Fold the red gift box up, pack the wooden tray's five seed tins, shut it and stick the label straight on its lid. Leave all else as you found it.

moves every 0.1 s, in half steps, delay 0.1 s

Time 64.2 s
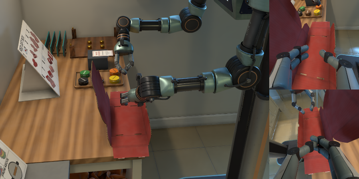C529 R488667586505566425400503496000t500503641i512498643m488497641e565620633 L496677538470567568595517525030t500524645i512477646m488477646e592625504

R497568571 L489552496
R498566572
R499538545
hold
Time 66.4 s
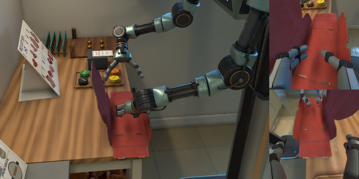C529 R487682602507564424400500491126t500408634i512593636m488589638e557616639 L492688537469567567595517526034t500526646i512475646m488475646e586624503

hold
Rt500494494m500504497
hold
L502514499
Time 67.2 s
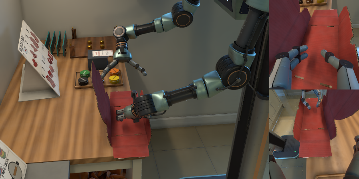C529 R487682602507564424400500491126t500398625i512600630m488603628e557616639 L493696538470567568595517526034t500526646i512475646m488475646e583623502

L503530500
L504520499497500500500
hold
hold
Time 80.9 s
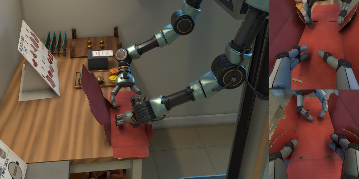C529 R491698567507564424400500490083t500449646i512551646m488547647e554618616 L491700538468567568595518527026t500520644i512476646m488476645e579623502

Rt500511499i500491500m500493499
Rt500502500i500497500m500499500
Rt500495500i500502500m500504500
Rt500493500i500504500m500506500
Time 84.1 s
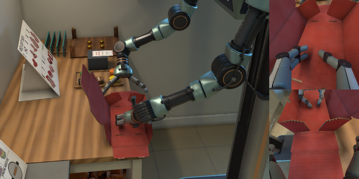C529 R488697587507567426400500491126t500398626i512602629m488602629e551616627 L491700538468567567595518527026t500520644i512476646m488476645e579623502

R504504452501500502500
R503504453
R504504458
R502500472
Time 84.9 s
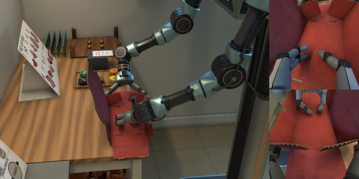C529 R490699574506567426400500491126t500398626i512604627m488602629e553618619 L491700538468567567595518527026t500520644i512476646m488476645e579623502

R503500497t500512510i500498501m500487508
Rt500512510m500487508
Rt500512509m500488508
Rt500499499m500489508
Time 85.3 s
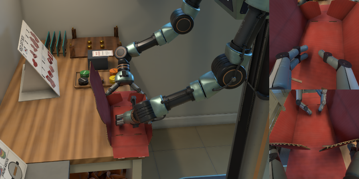C529 R490699574506567426400500491126t500408634i512601629m488590636e554618619 L491700538468567567595518527026t500520644i512476646m488476645e579623502

Rt500503502i500496503m500497502
Rt500514507i500488508m500490503
Rt500528511i500481512m500480506
Rt500529510i500480512m500477507
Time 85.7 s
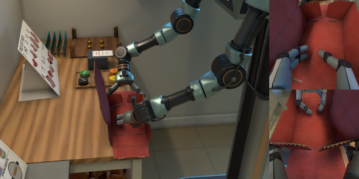C529 R490699574506567426400500491126t500416639i512595634m488583640e554618619 L491700538468567567595518527026t500520644i512476646m488476645e579623502

Rt500526508i500481508m500473509
Rt500524508i500484506m500472509
Rm500471509
Rt500527508i500487505m500470509
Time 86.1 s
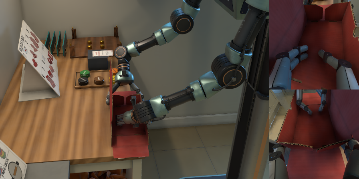C529 R490698574507567426400500491126t500422643i512580641m488578643e554618619 L491700538468567567595518527026t500520644i512476646m488476645e579623502

R503502495t500529508i500486505m500469509
hold
Rt500526507i500489504m500470508
Rt500522507i500492504m500473508
Rt500518506i500494503m500480507
Rt500515505i500495502m500481506
Rt500510504i500497502m500487505
Rt500503502i500498501m500495502
Rt500499500i500501500m500501500
Rt500499500i500501499m500502499
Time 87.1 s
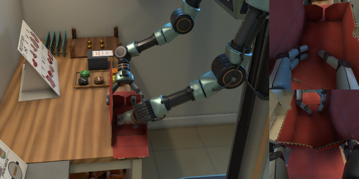C529 R490698574506567426400500491126t500420642i512582641m488579643e554618619 L491700538468567567595518527026t500520644i512476646m488476645e579623502

Rt500498499i500503498m500503498
Rt500497499i500503498m500504497
Rt500485488i500516491m500514490
Rt500481483i500519488m500517489
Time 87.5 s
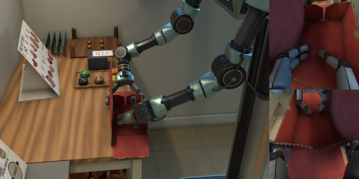C529 R490699573507567426400500491126t500416641i512586638m488584640e554618619 L491700538468567568595518527026t500520644i512476646m488476645e579623502

Rt500486488i500515490m500511493
Rt500496497i500505497m500503498
Rt500501502
R500498503
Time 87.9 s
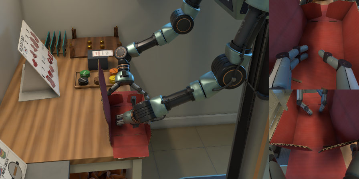C529 R490699573507567426400500491126t500401628i512603628m488596632e554618619 L491700538468567568595518527026t500520644i512476646m488476645e579623502

R499498511t500502502
R499496524497500500500t500501501
R497494537496500498500i500498501
R495492541496500498500i500495503m500501500
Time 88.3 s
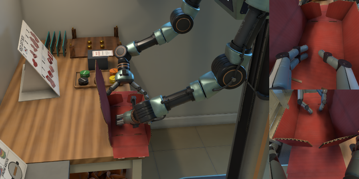C529 R490698577507566425400500491126t500403630i512603629m488596633e553618621 L491700538468567568595518527026t500520644i512476646m488476645e579623502

R496488545497500500500i500494503
R495472556497500500500
R495458565
R496470542
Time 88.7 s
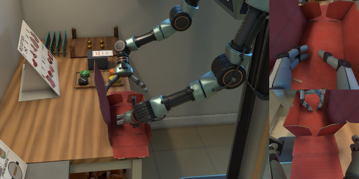C529 R488694588507564424400500491126t500403630i512595633m488597632e553617627 L491700538468567568595518527026t500520644i512476646m488476645e579623502

Ri500501499
hold
R499498496
R502496499t500506504i500495503m500497501 L510514497
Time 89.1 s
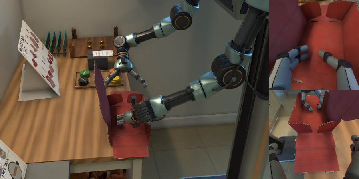C529 R488691592507564424400500491126t500403630i512595633m488597633e554617631 L491700538468567568595518527026t500520644i512476646m488476645e579623502

R506486508t500513510i500488508m500489506 L509498495
R511474517i500488509m500489507 L509474495
R513466518t500511508i500488508m500489507 L506434495
R517464517t500512507i500487507m500488508 L505404490502502499500t500502500i500499500
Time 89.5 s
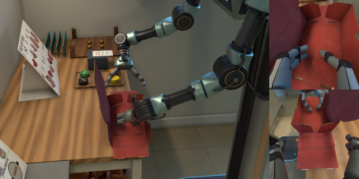C529 R489688594507564424400501491126t500414639i512585641m488587638e557618633 L492697537470568567595517526031t500524645i512476646m488475646e581623502

R519464510t500512505i500487505m500488507 L508416459505508493500
R519464504t500510503i500488503m500489505 L509442424508514488500t500501500
R516466497t500506501i500489501m500488502 L508460401510518484500
R515466496i500487500m500489501 L509468393510520484500
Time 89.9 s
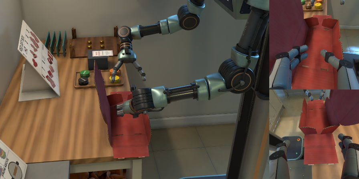C529 R493680597507564424400500491126t500428645i512569647m488573646e564619638 L494681527478567571597510520033t500526645i512475646m488475646e584624496

R517464496t500502500i500488500m500487500 L511482389507518486500
R519466495t500506500i500488500m500488500 L513500397505512490500
R516472484498504504500t500511500i500488500m500488500 L513520400503506495500
R510480468498508507500t500511500i500488500m500488500 L511532404
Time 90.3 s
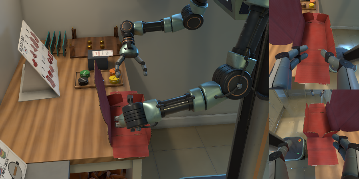C529 R496673595507565424400500491105t500434646i512553647m488557646e569620640 L496679503492564576600501510033t500526645i512475646m488475646e576619478

R504488449499510508500t500510500i500488500m500488500 L509524440
R498496439499510508500t500509500i500488500m500488500 L504508481
R498500436498512510500t500509500i500488500m500488500 L502502499
R498500436498512510500t500509500i500488500m500488500
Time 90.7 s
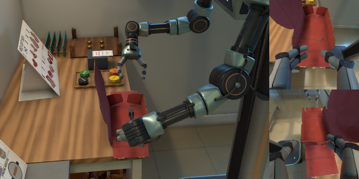C529 R496671584497564423400494498077t500447646i512539647m488543646e576622636 L497683493493564576600500509033t500526645i512475646m488475646e572615471

R501500436499512511500t500510500i500488500m500488500
R500498435499512511500t500510500i500495500m500488500
R498500436499512511500t500510500i500495500m500495500
R497500440499512508500t500511500m500495500
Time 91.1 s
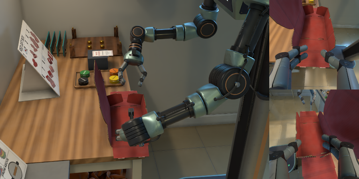C529 R495671570485563423401486508053t500459646i512528647m488529647e582625624 L497683493493564576600500509033t500526645i512475646m488475646e572615471

R499500462500508506500t500512500
R502498487t500501500m500499500
Rt500508498i500493498m500492498
Rt500504500i500499500m500499500
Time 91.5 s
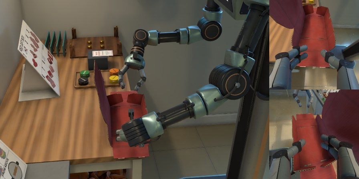C529 R495671563479562424402483512041t500468646i512525647m488526646e585625615 L497684493493564576600500509033t500526645i512475646m488475646e572615471

Rt500508498i500496499m500496499
Rt500514496i500492498m500491498
Rt500501501i500503501m500502501
R503500503 L504498502
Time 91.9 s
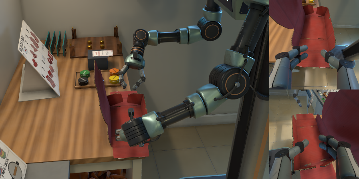C529 R495671563480562424402483512021t500480643i512518645m488518645e585625616 L497684493493564576600500509033t500526645i512475646m488475646e571615471

Rt500494502
Ri500503500
hold
Rm500501500
Lt500505501i500496501m500495501
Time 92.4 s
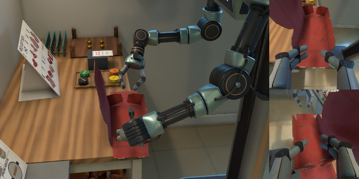C529 R495671563480562424402483512033t500474645i512525647m488524647e585625616 L498684493493564576600500509033t500526645i512475646m488475646e572616471

Lt500524503i500476503m500476503
L501498502t500551496i500449497m500449497
Lt500563483i500440489m500435484
Lt500551478i500447479m500451482
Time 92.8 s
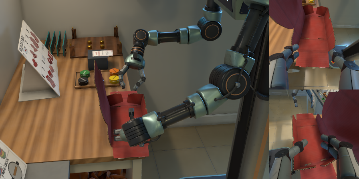C529 R495672563480562424402483512034t500474645i512525646m488525647e585625616 L497684493493564576600500509105t500562646i512440648m488440648e572616471

Lm500470483
hold
hold
hold
